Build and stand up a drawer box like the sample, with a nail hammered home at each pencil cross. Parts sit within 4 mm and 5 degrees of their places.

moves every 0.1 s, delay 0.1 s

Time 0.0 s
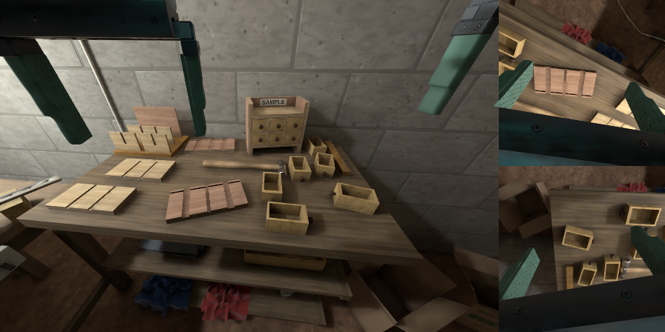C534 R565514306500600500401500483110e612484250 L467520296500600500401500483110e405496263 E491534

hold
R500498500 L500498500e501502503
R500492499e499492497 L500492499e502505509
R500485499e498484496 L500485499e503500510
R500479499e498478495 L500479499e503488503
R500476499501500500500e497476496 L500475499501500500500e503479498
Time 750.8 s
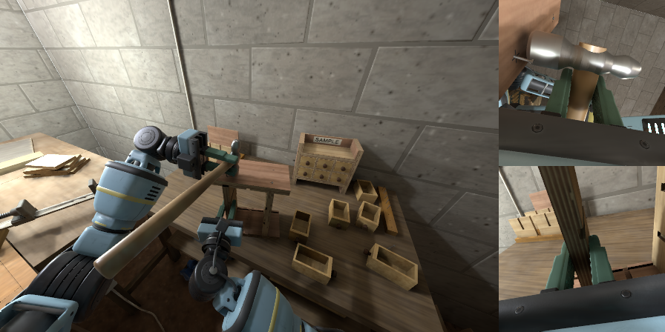C534 R481597347512499599599502488018e541620260 L489556332595512471512401497025e417588285 E496535

L499500500
R500500499 L499501500
R500500498501501500500
L499501500
L498500500
R500500498 L498500500
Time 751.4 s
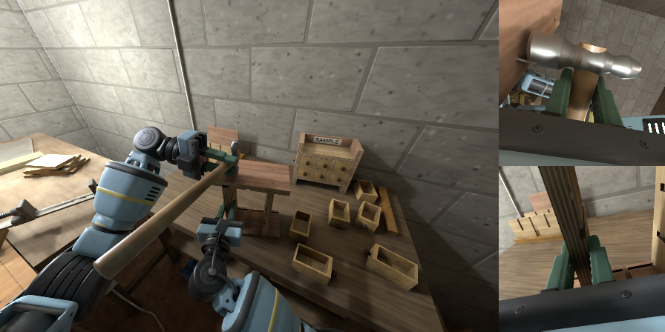C534 R481597347513498599599502487018e541620260 L488557332595512471512401497024e417588285 E496535

L498499500
hold
hold
hold
L501493499
L501487499
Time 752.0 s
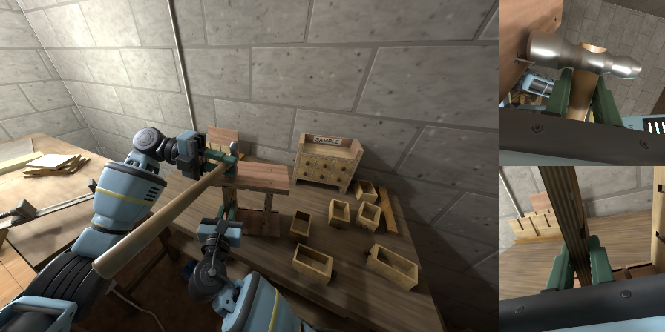C534 R481597347513498599599502487018e541620260 L488557332595512471512401497024e417588285 E496535

L495485500499500497500
L489488500498500494500
L487492500497500493500
L490495500498500494500
L494498500
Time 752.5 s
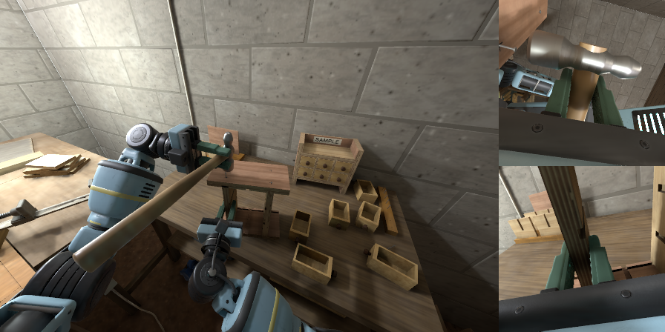C534 R481597347513499599599503487018e541620260 L484551332596504471504400500024e416588284 E496535

hold
hold
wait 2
R499500498
R499500497
R499500497500500499500
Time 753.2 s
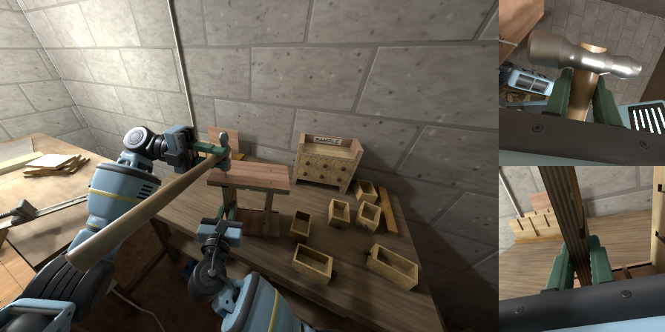C534 R481597346513499599599502487018e541620260 L483551332596503471503400500024e416588284 E496535

hold
hold
hold
L500501500
L499503500
L499505500
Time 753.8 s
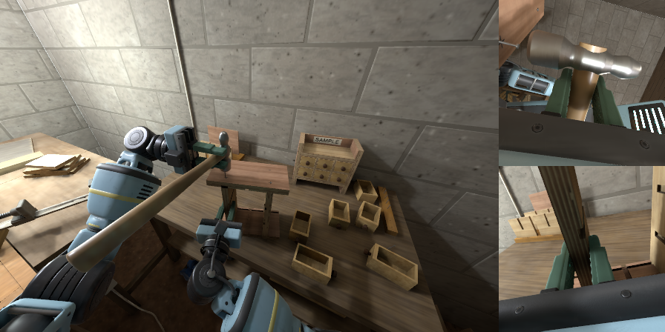C534 R481597346513499599599502487018e541620260 L483552332596503471503400500024e416589284 E496535

L499504500499500499500
hold
L500500499
hold
hold
L500499500
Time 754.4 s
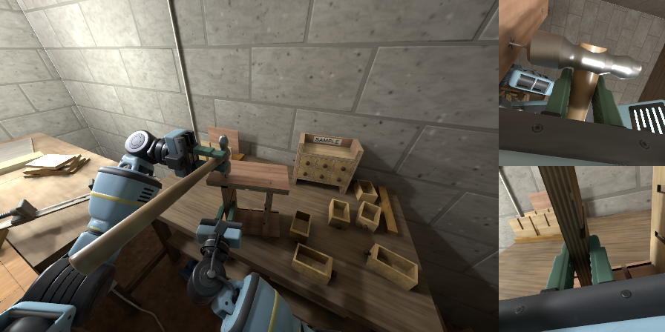C534 R481597346513499599599502487018e541620260 L483553332596502471502400501024e416590283 E496535

L500501500
L500502500
L500502500
L500503500
L500504500
L500505500
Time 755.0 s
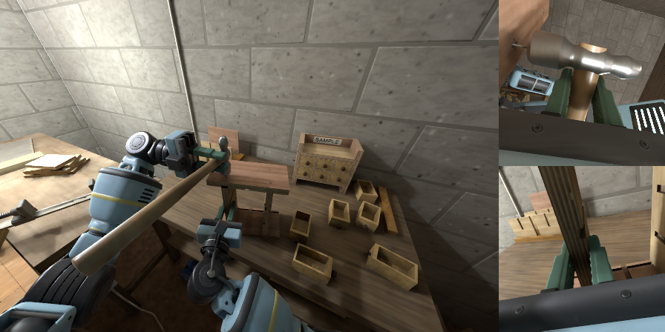C534 R481598346513499599599502487018e541620260 L483554333596501471501400500025e416590283 E496535

R500500499500500500500 L500507500
L501508500
L501509501498500502500
L501511501
R499500499 L500512501
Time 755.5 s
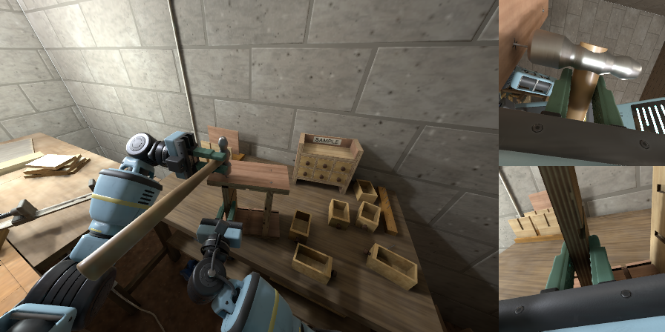C534 R481598346513499599599502487018e541620260 L483554332596501471500400498025e416591283 E496535

L500513501
L501514502
L501515503
L501515503
hold
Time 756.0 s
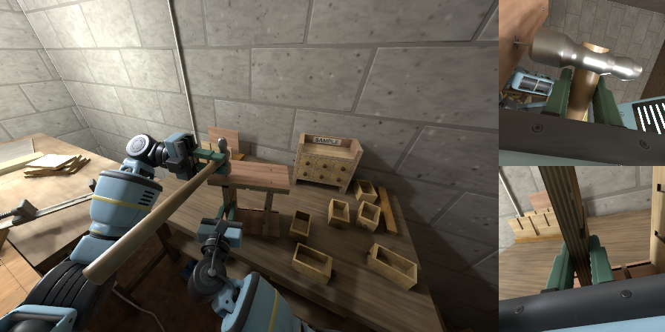C534 R481598347513499599599502487018e541620261 L482555332596500470499400497026e416592283 E496535

hold
hold
L501515503
L501516502
L501516502
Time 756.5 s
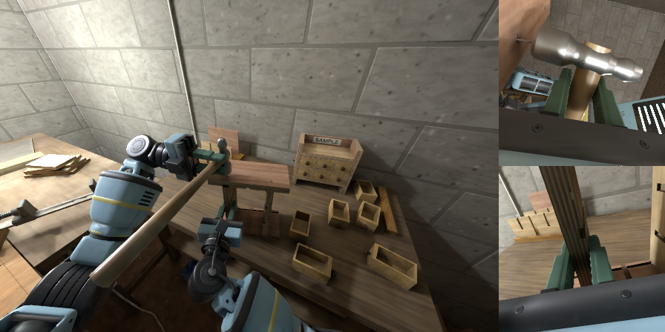C534 R481598347513500599599503487018e541620261 L482555332596500470499400497027e416592283 E496535

L501516502
L501516502
L501515502
hold
hold
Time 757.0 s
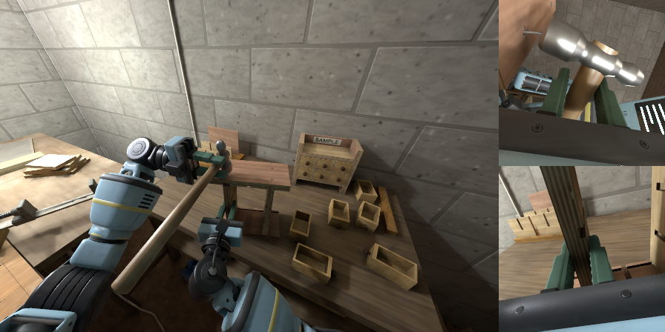C534 R482598347513499599599503487018e541620261 L482557331596500471499400497030e416593282 E496535

hold
L502510503
L502507503
L502505503
L501502503
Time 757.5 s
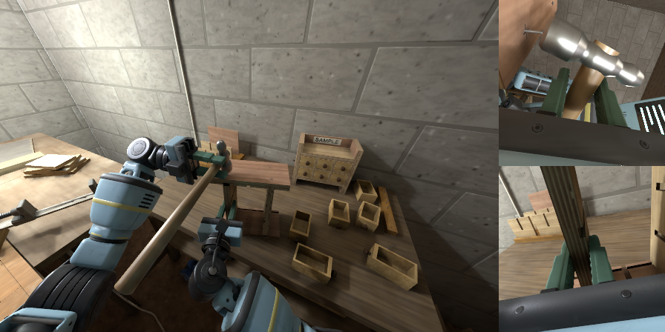C534 R482598347513499599599503487018e541620260 L483556332596501470500400498030e416592282 E496535

L501499503
L501498502
L500497501
L500496501e496495502
L500491500
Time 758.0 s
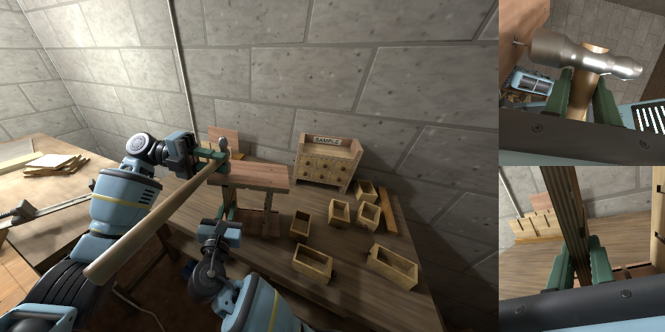C534 R481597346513498599599502487018e541620260 L483554332596502471502400500025e416590283 E496535

L500486499
L500485499
L500487500
L500492500
hold
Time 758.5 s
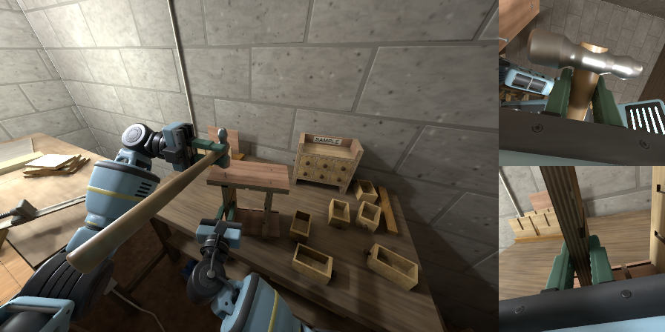C534 R481597346513499599599502487018e541620260 L483548332596502471502400501025e416587285 E496535

hold
hold
hold
L498458499498502501500
L496432499496503502500
L498494499497502502500e497492503
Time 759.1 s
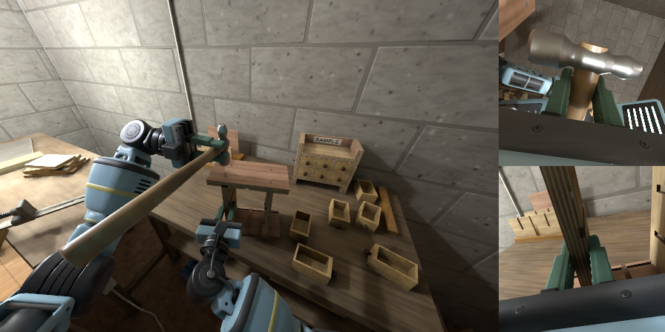C534 R481597346513499599599501487018e541620260 L482536332595502469503400503025e417577290 E496535

L499588502e494548476
L498572502
L499464499
L502413498
L502484498e499490504
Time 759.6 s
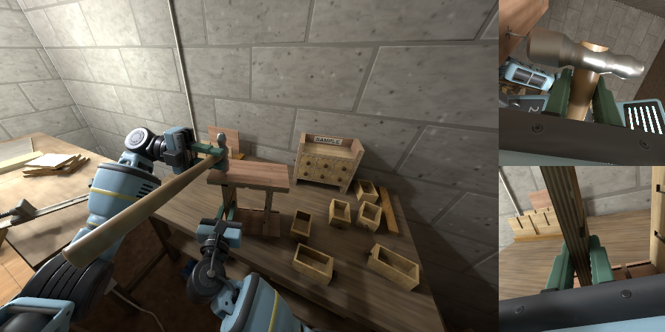C534 R481597346513499599599502487018e541620260 L482534332595503468505400505025e416578289 E496535

L500584501500499499500e495547476
L497574503
L499489500
L503462499
L502475498
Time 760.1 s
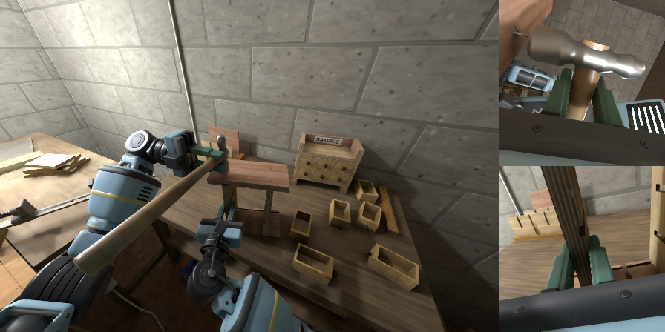C534 R481597346513499599599502487018e541620260 L482547332595502468503400504025e416585286 E496535

hold
hold
hold
hold
R500499500
L499496499
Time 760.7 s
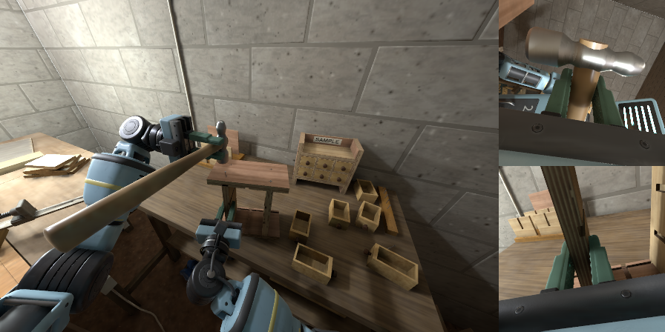C534 R481597346513499599599502487018e541620260 L482545332595502468504400505024e416584286 E496535

L499469497501500500500
L500448496503500500500
L501503496e498502498
L500589500e495549474
L498575502
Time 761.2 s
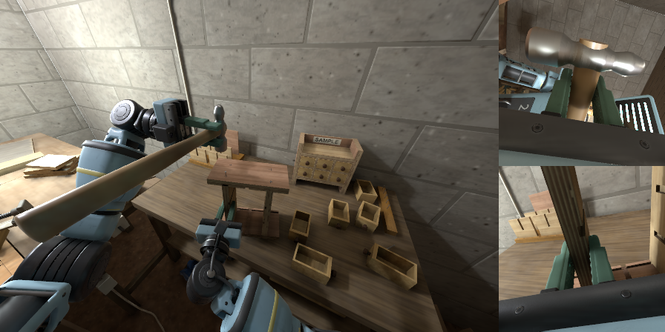C534 R481598346513499599599502487018e541621260 L482550332595504469504400502024e415588285 E496534

L499466500
L502415499
L502484497e498490504
L500587500e494546475
L497556502e497531484
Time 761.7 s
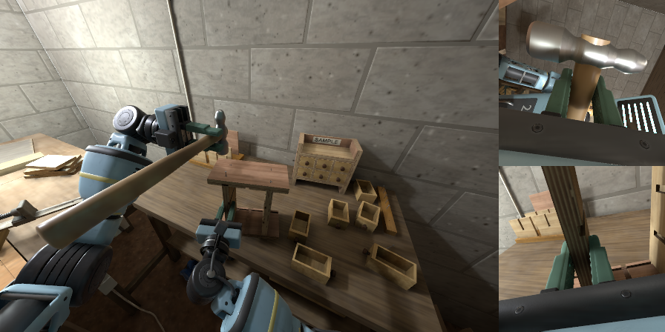C534 R481598346513499599599502487018e541621260 L482553332595503469504400502024e415589284 E496534

L499444500e502470516
L502420499e501453524
L502507497e498503498
L499593501e497549473
L497556502
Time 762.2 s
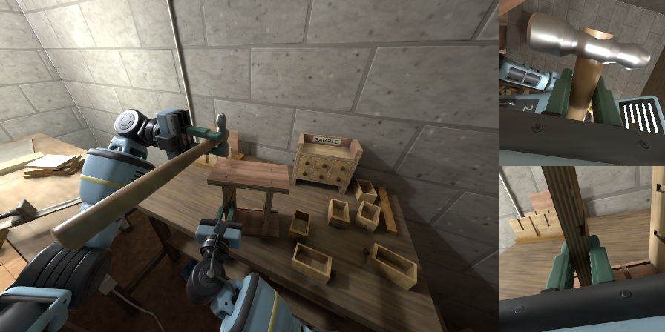C534 R481597346513499599599502487018e541621260 L482554331595503468504400502025e415590283 E496535

L499474500
L503459499
L502477497
hold
L499498500
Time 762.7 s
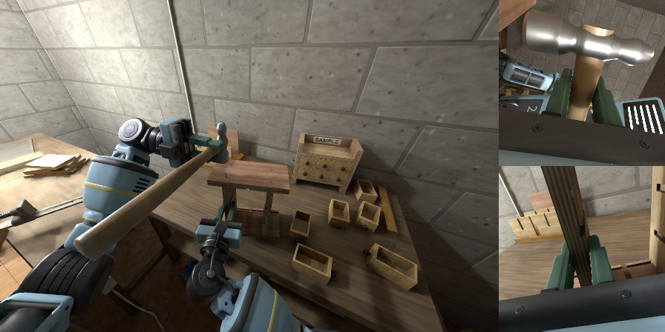C534 R481598346513499599599502487018e541620260 L482546331595503468504400502024e416586286 E496535

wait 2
R500499499
R500499498
hold
R500499498
hold
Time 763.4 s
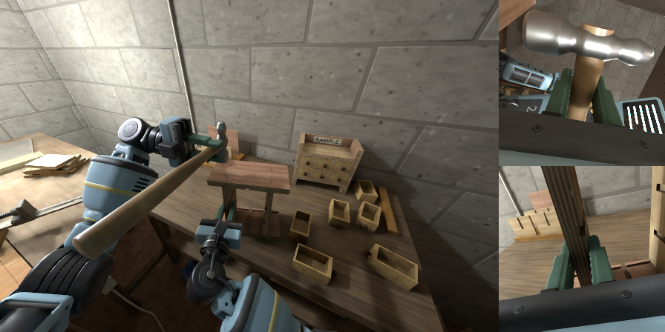C534 R481598345513499599599502487018e541621259 L482546331595503468504400503024e415585286 E496535

R500499498
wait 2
R500499498
R500499497
R500499497
R500499497
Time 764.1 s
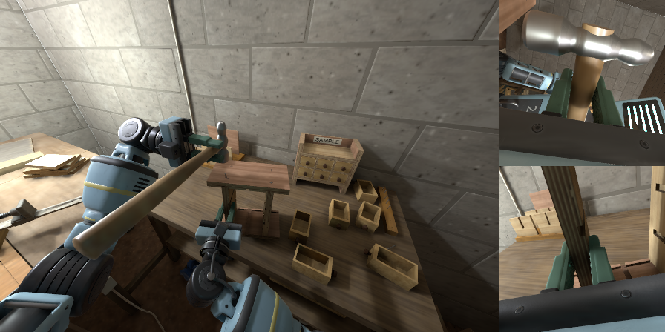C534 R481598345513499599599502488018e541621259 L482546331595503468504400503024e415585286 E496535

hold
hold
hold
L493500503501497500500
L486500506502492500500
L478501509502488499500
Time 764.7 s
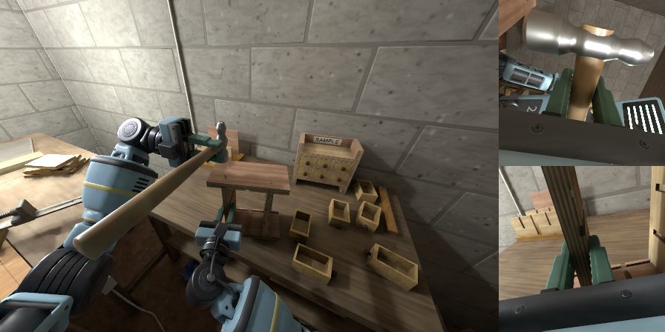C534 R481598344512499599599502488018e541621259 L480546332596504472504400502024e413586284 E496535

L473503511502486499500
L473514513502486500500
L476527512502487500500e480518480
L484540511501489500500
L490547509500492500500
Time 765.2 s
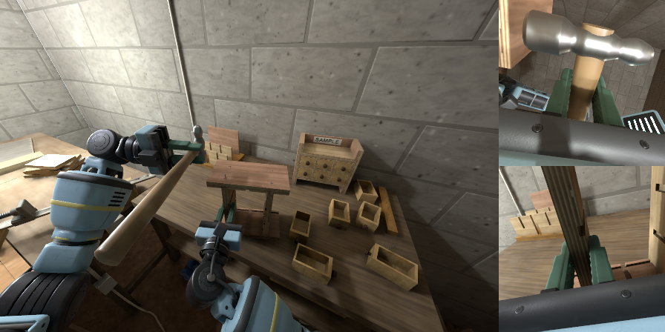C534 R481597344513499599599502487018e541621259 L466558339600504498504400499024e404595275 E496535

L494546507500495500500
L495544507500495500500
L497537505500495500500
L501529503500496500500
L507516501
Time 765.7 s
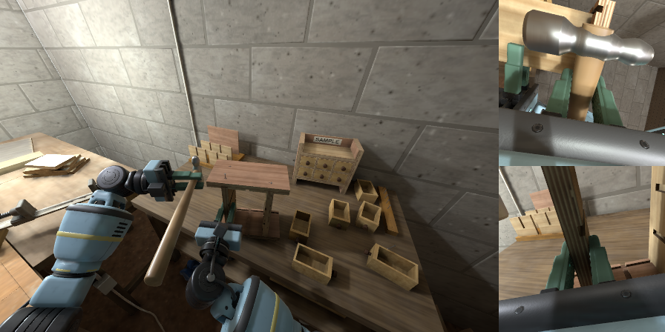C534 R481597344513499599599502487018e541621259 L464578342600504507504400499024e405605267 E496535

L511506499
L508500499
L503499499
hold
hold
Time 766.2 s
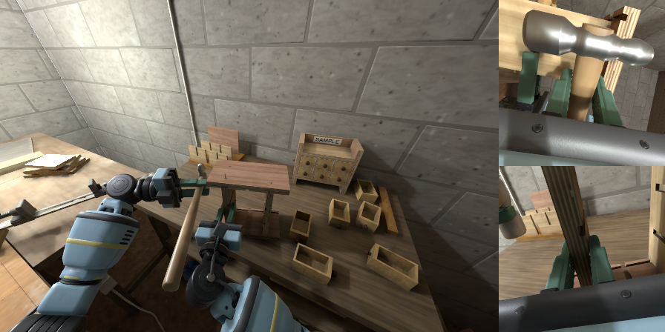C534 R481597344513499599599502487018e541621259 L467581342600504508504400499024e406606266 E496535

L503499499
L506499499500499500500
L507500499500498500500
L506500499
L506500499500498500500
L506500500
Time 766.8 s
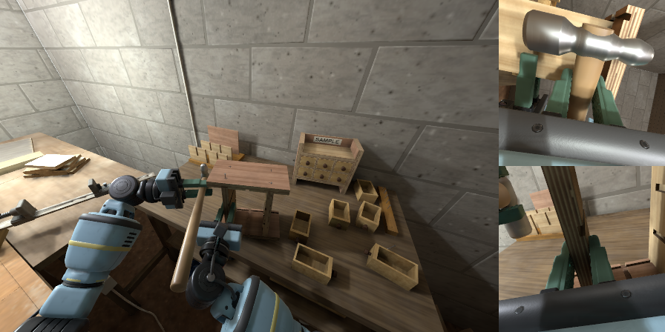C534 R481597344513499599599502487018e541621259 L470582342599504510504400500024e407607265 E496535

L504500500
hold
L500499499
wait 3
L500498499
L500497499
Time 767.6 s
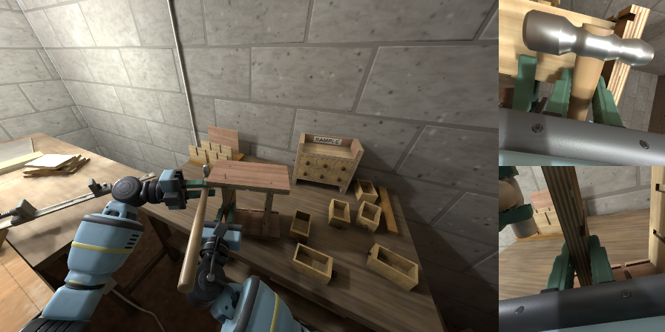C534 R481597344513499599599502487018e541621259 L471582342599504511504400500024e408608265 E496535

L500497500
L500497500
L500496499
L500496499
L500496500
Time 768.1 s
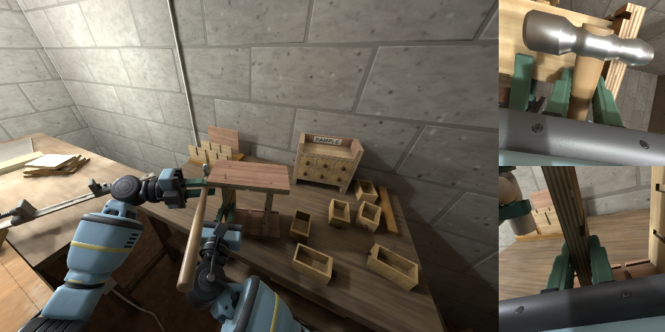C534 R481597344513499599599502487018e541621259 L471581342599504511504400500024e408607265 E496535

L500497500
L500497499e497498500
Le497499499
L500497499501500499500
R500500499
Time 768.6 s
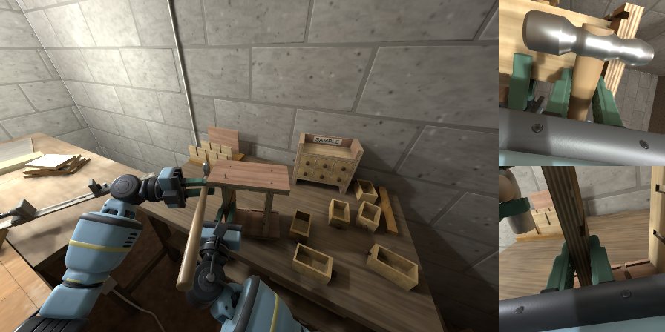C534 R481597344513499599599502487018e541621259 L471580342599504511504400500024e407607266 E496535

L500498500
R500500499500500500500 L500500499500500500500
hold
hold
R500499500 L500499500
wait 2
L500498499
L500497499
L500496500
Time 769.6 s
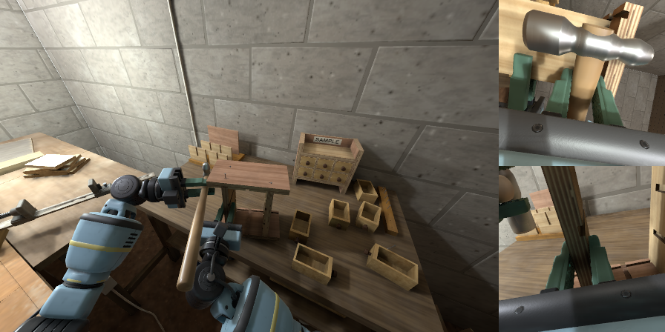C534 R481597344512500599599502488018e541621259 L471580342599504511504400500024e407607265 E496535

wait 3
R500501499
R500502499 L500497499
R500503499
hold
L500496500
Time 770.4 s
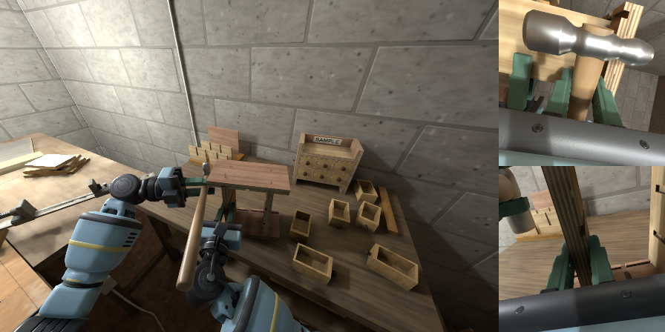C534 R481597344513499599599502488018e541621259 L471580342599505511505400500024e407607266 E496535

R500503499
hold
hold
R500504499
hold
R500505499 L500496500
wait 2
L500495500
R500506499
hold
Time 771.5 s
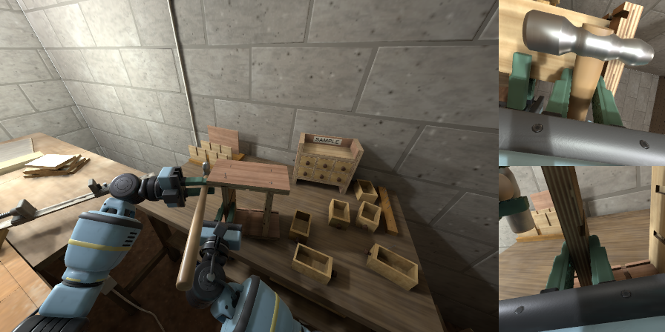C534 R481597344513499599599502488018e541621259 L471580342599505511505400500024e407606266 E496535

R500507499 L500495500
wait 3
R500508499 L500495500
hold
L500494500
R500508499
hold
